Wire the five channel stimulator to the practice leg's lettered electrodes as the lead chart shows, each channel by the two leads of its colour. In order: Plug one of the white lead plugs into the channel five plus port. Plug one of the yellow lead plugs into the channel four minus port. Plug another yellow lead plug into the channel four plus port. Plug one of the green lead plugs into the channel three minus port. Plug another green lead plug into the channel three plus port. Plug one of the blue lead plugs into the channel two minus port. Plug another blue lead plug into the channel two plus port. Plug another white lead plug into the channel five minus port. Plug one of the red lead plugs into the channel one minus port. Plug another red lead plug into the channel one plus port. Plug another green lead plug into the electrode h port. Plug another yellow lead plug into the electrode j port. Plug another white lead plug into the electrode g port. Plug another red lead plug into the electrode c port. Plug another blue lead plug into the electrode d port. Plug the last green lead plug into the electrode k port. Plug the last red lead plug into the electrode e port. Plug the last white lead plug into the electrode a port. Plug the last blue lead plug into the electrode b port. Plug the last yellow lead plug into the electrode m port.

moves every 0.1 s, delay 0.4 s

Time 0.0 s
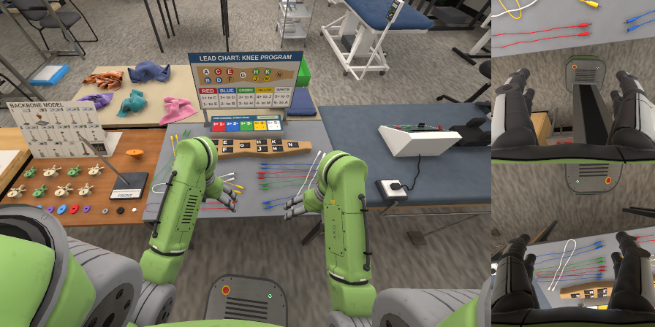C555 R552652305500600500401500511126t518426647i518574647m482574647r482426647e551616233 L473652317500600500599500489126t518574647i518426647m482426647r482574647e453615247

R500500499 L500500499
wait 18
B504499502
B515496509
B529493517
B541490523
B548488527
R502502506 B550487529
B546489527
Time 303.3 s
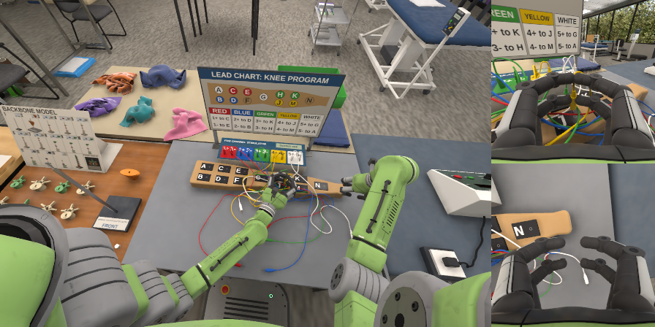C555 R604671335507597525596500471019t518482631i518518631m482518630r482482631e561627254 L542669351553500585585500447000t518507632i518495632m482491630r482511630e453649248

L502503496
L501505497
L499505499
L499504499
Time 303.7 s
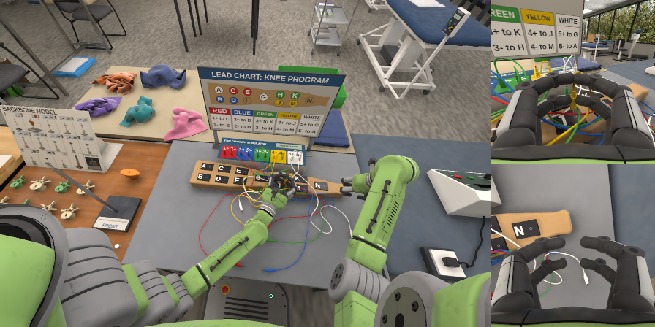C555 R604671335507597525596500471019t518482631i518518631m482518630r482482631e561627255 L542669351552500585585500448000t518507632i518495632m482491630r482511630e453649249

L500502500
L502501504
L504500508
L505499510
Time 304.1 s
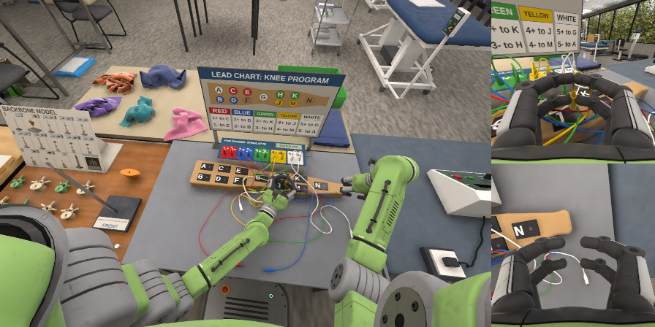C555 R604671335507597525596500471019t518482631i518518631m482518630r482482631e561627255 L543671350552500585585500448000t518507632i518495632m482491630r482511630e453649249

L505499510
L505500509
L505499508
hold
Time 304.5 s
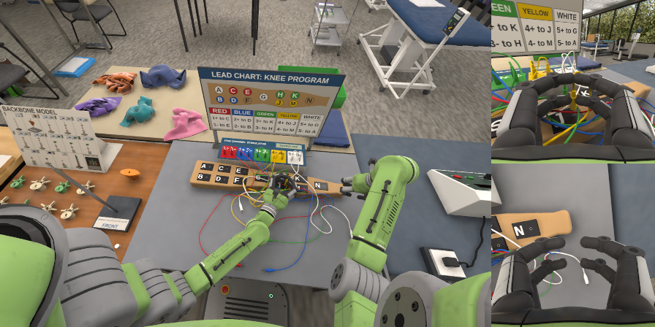C555 R604671335507597525596500471019t518482631i518518631m482518630r482482631e561627255 L544672352552500585585500448000t518507632i518495632m482491630r482511630e455649250

L499498500
L496497493
L493494489
L492494486
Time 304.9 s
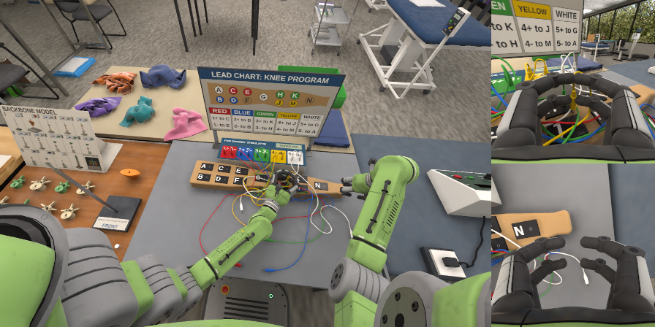C555 R604671335507597525596500471019t518482631i518518631m482518630r482482631e561627254 L546672356552500585585500448000t518507632i518495632m482491630r482511630e458649253

L492496486
hold
L498499497
hold
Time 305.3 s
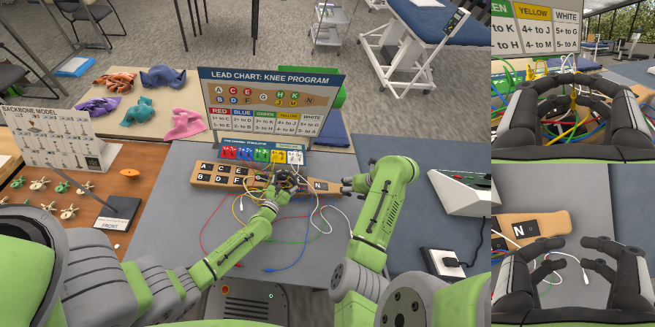C555 R604671335507597525596500471019t518482631i518518631m482518630r482482631e561627254 L545671354552500585585500448000t518507632i518495632m482491630r482511630e457649252

hold
hold
hold
L498499499
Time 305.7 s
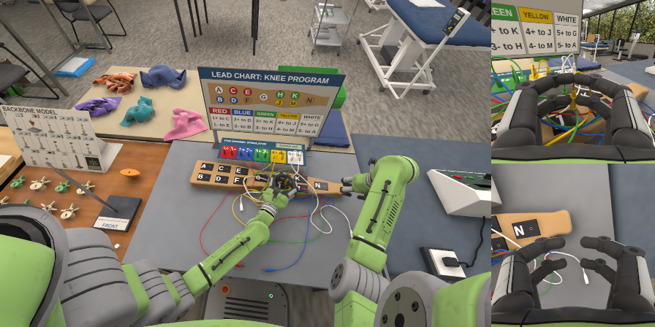C555 R604670335507597525596500471019t518482631i518518631m482518630r482482631e561627255 L543670351552500585585500448000t518507632i518495632m482491630r482511630e454649249

hold
hold
hold
L499500499
L500502499
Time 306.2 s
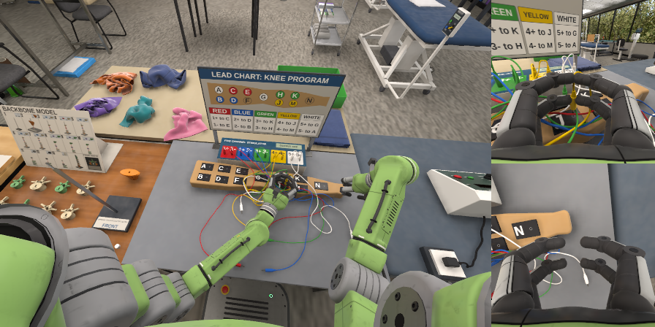C555 R604671335507597525596500471019t518482631i518518631m482518630r482482631e561627255 L543670351552500585585500448000t518507632i518495632m482491630r482511630e454649249

L500504500
L500503500
L500502500
L500502499
L499502499
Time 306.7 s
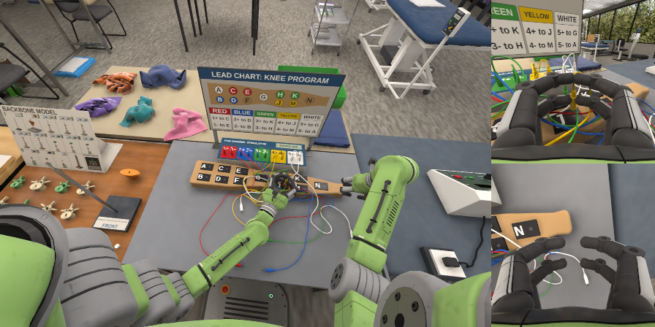C555 R604671335507597525596500471019t518482631i518518631m482518630r482482631e561627255 L543671351552500585585500448000t518507632i518495632m482491630r482511630e454649249

L499501499
L499501499
L499502499
Lt500487491i500519486m500515490r500484490
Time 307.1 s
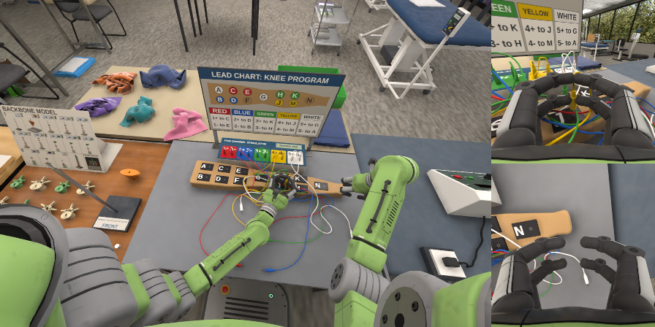C555 R604671335507597525596500471019t518482631i518518631m482518630r482482631e561627254 L543672351552500585585500448000t518507632i518495632m482491630r482511630e454649250

L499502500t500488492i500517488m500514492r500486492
Lt500486490i500520485m500517489r500483489
L499503499t500485488i500523482m500520486r500480487
L499503499t500483486i500525479m500522484r500478484
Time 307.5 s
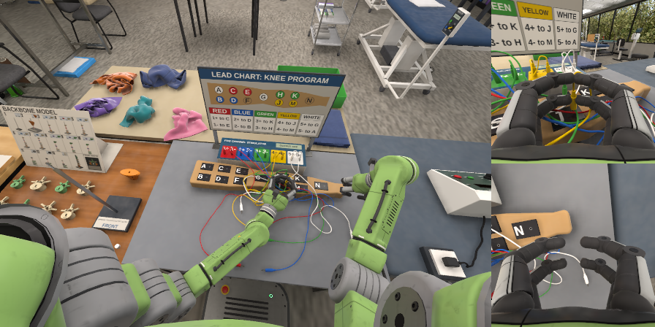C555 R604671335507597525596500471019t518482631i518518631m482518630r482482631e561627255 L543673351552500585585500448000t518507632i518495632m482491630r482511630e454649250

L499503499t500481485i500527476m500524481r500475482
L499503499t500480483i500529473m500526479r500473479
hold
L499502499t500479483m500527479
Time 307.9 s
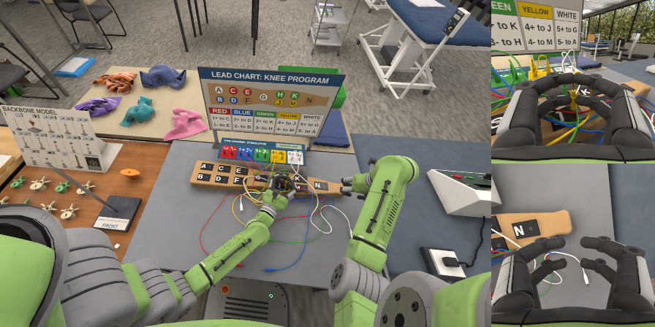C555 R604671335507597525596500471019t518482631i518518631m482518630r482482631e561627255 L543673351552500585585500448000t518507632i518495632m482491630r482511630e455649250

hold
hold
L498505498i500530473
L498509498
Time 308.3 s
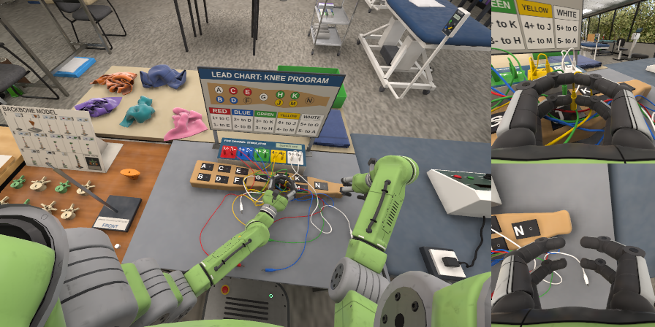C555 R604671335507597525596500471019t518482631i518518631m482518630r482482631e561627255 L543674351552500585585500448000t518506632i518495632m482491630r482511630e455649250

L497512497
L497513497
L497515497
L497516497
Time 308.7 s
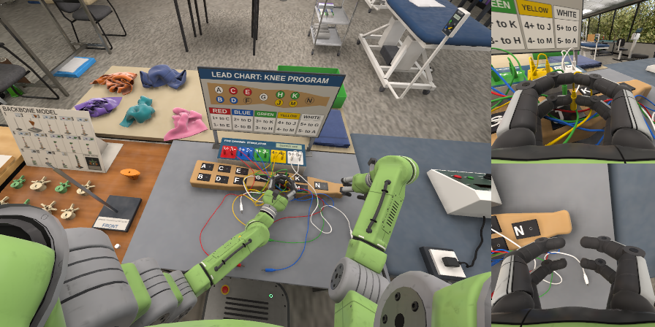C555 R604671335507597525596500471019t518482631i518518631m482518630r482482631e561627255 L543674351552500585585500448000t518506632i518495632m482491630r482511630e455649251

hold
L497514497
L498509498
L498504499
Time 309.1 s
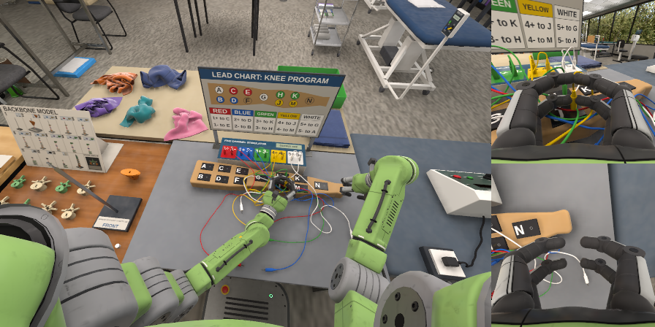C555 R604670335507597525596500471019t518482631i518518631m482518630r482482631e562627255 L544675352552499585585500448000t518506632i518495632m482491630r482511630e456649252

L499502499
L499500499r500472479
hold
hold
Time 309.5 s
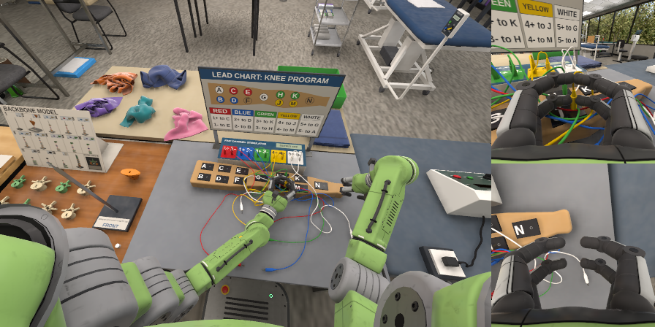C555 R604670335507597525596500471019t518482631i518518631m482518630r482482631e562627256 L544675352552499585585500448000t518506632i518495632m482491630r482511630e456649252

Lt500479482
hold
hold
L499498499
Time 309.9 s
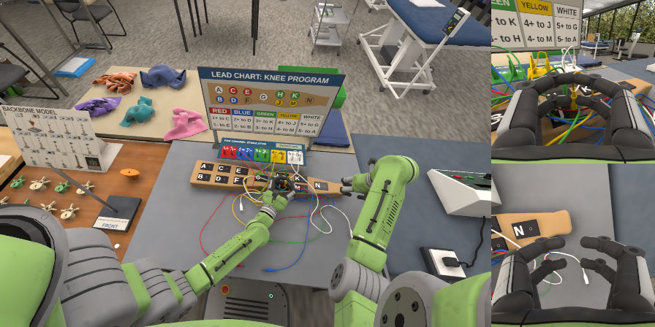C555 R604671335507597525596500471019t518482631i518518631m482518630r482482631e561627255 L543675351552501585585500448000t518506632i518495632m482492630r482511630e455649251

L499494499
L499492499
L500490499m500527478
L499489499
L498494499
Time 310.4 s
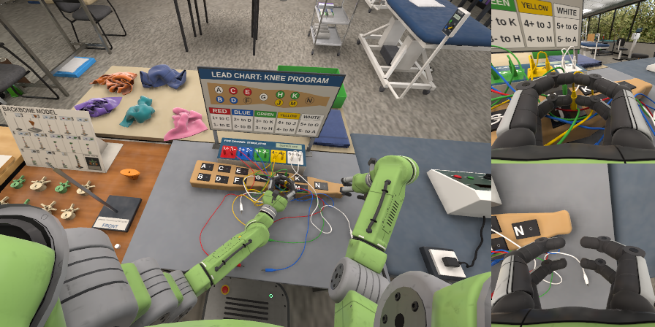C555 R604671335507597525596500471019t518482631i518518631m482518630r482482631e561627255 L543675351552501585585500448000t518506632i518495632m482492630r482511630e455649250

L499499498t500482485i500526478m500523483r500476483
L499501497t500486489i500522484m500518488r500481488
L499502493t500489492i500517488m500514492r500486492
L498501489
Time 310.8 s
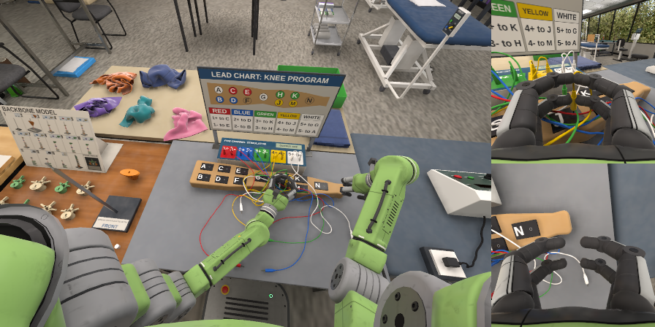C555 R604670335507597525596500471019t518482631i518518631m482518630r482482631e561627254 L543672351552500585585500448000t518506632i518495632m482492630r482511630e454649250

L497500485
L497499483
L497499483
L498499483
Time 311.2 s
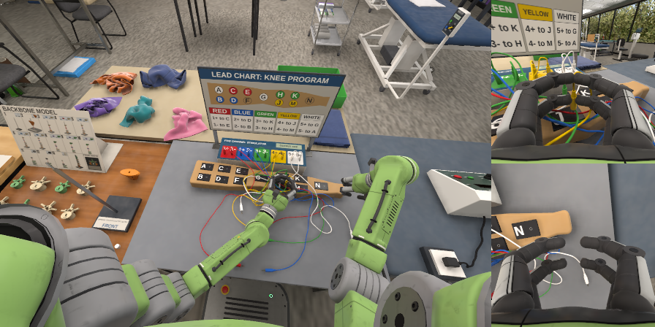C555 R604671335507597525596500471019t518482631i518518631m482518630r482482631e561627254 L543672350552500585585500448000t518507632i518495633m482491630r482511630e454649249

L498500482
L498500482
L498500486
L498499491
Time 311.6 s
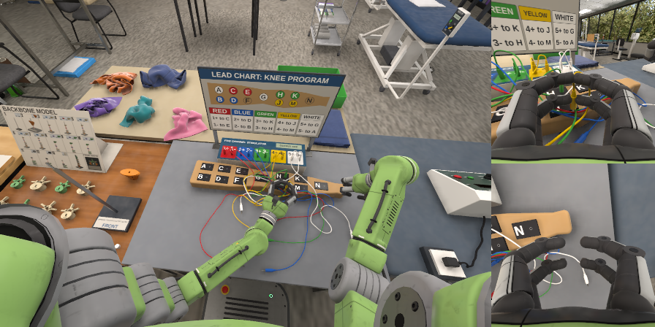C555 R604670335507597525596500471019t518482631i518518631m482518630r482482631e561627255 L542672344552500585585500448000t518507632i518495633m482491631r482511631e450649246

L500497501
L501495510
L502492518
L502491523
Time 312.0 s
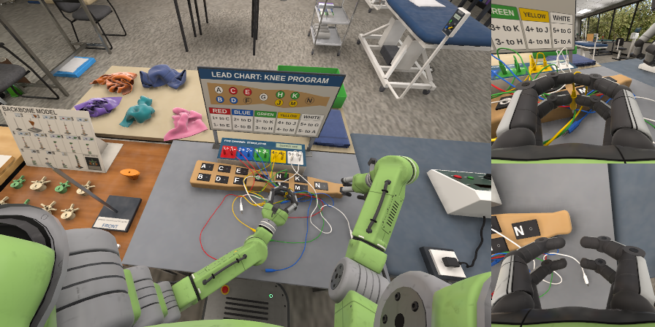C555 R604671335507597525596500471019t518482631i518518631m482518630r482482631e561627255 L542672337552501585585500448000t518507632i518495633m482491631r482511631e446649244

L502493524
L501497522
L501501516
L501503510
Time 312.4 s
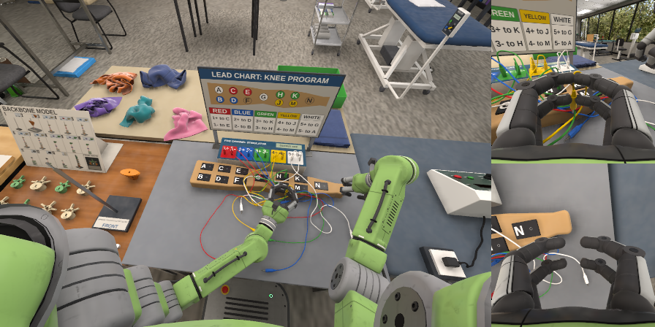C555 R604671335507597525596500471019t518482631i518518631m482518630r482482631e561627255 L542671340552500585585500448000t518507632i518495633m482491631r482511631e448649245

L499503504
L499501501
hold
hold
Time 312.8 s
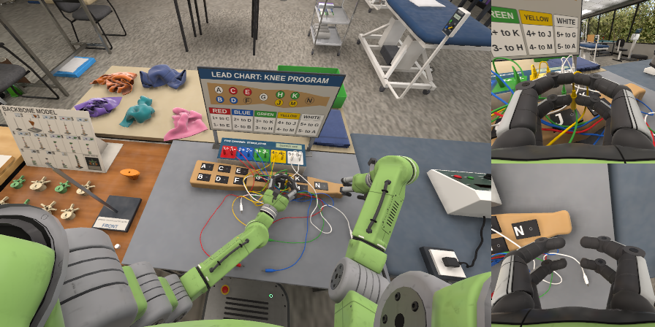C555 R604671335507597525596500471019t518482631i518518631m482518630r482482631e561627254 L543669350553500585585500447000t518507632i518495633m482491631r482511631e453649248

L499494499
L499491499
L500493499
hold
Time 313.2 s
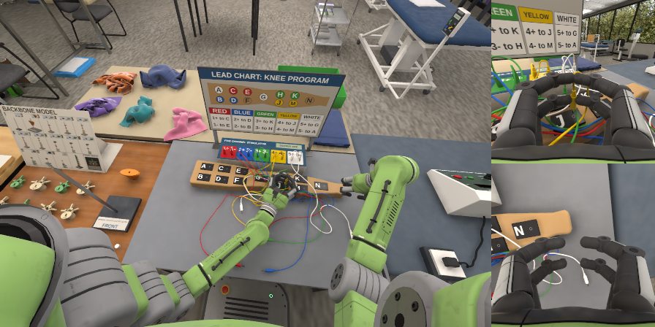C555 R604671335507597525596500471019t518482631i518518631m482518630r482482631e561627254 L543670351552500585585500448000t518507632i518495633m482491631r482511631e454649249

L499499499
hold
hold
hold
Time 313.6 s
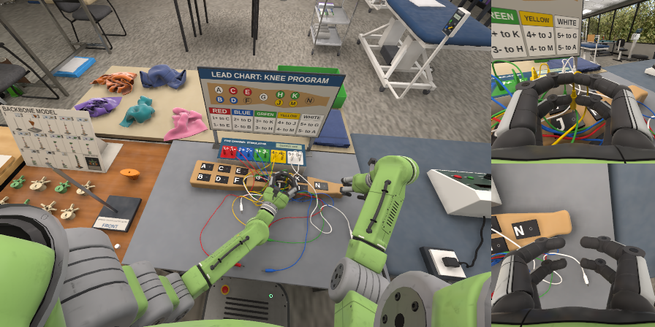C555 R604671335507597525596500471019t518482631i518518631m482518630r482482631e561627255 L543668351552500585585500448000t518507632i518495633m482491631r482511631e453649249

L500503499
L500506499
L500507499
L500507499
L499508499
L499508499
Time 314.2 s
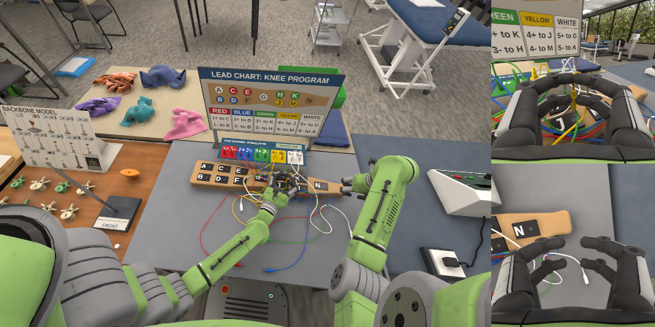C555 R604671335507597525596500471019t518482631i518518631m482518630r482482631e561627255 L543668351552500585585500448000t518507632i518495633m482491631r482511631e454649249

L499508499
L499508499
L498509499t500487490i500520485m500517489r500483489
L498510498t500485488i500523482m500519486r500480487
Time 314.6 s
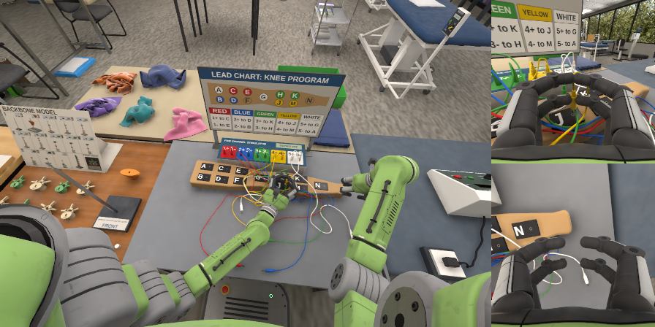C555 R604671335507597525596500471019t518482631i518518631m482518630r482482631e561627255 L544672351552500585585500448000t518507632i518495633m482491631r482511631e454649250

L498511498t500483487i500525480m500522484r500478485
L498513497t500481484i500527476m500524481r500476482
L497514497t500480483i500529474m500526479r500473480
L497514497t500479482i500530472m500527477r500472478
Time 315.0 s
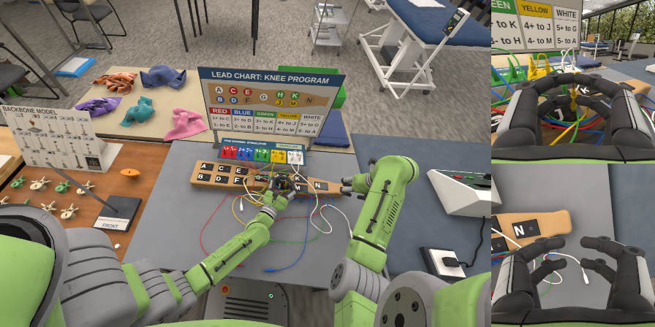C555 R604670335507597525596500471019t518482631i518518631m482518630r482482631e561627255 L544674351552500585585500448000t518507632i518495633m482491631r482511630e455649251

hold
Lm500527478
L498508499
L499504499
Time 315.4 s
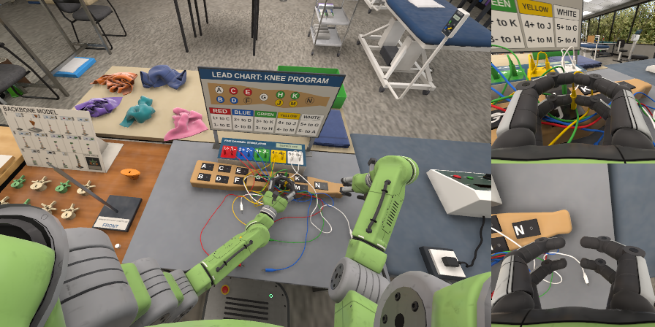C555 R604670335507597525596500471019t518482631i518518631m482518630r482482631e562627255 L544676351552499585585500448000t518506632i518495632m482491630r482511630e456649252

L500501500
L500500500
hold
L499500499
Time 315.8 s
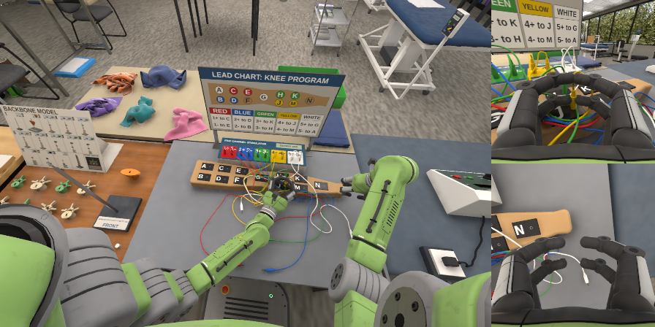C555 R604670335507597525596500471019t518482631i518518631m482518630r482482631e562627255 L544676352552499585585500448000t518506632i518495632m482491630r482511630e456649252

hold
hold
L500500499
hold
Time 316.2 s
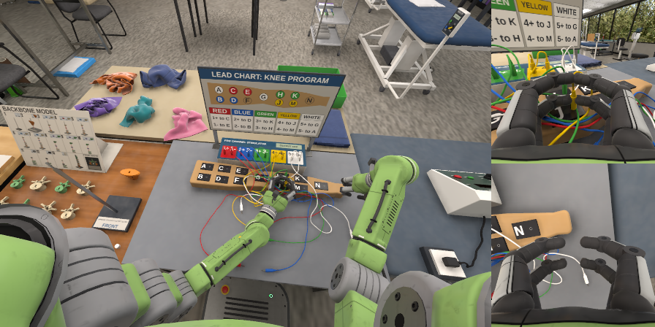C555 R604670335507597525596500471019t518482631i518518631m482518630r482482631e561627255 L543675351552500585585500448000t518506632i518495632m482491630r482511630e455649251

L499498499
L499496499
L500493499t500481484i500529475m500526480r500474481
L500490499t500480483i500529474m500526479r500473480
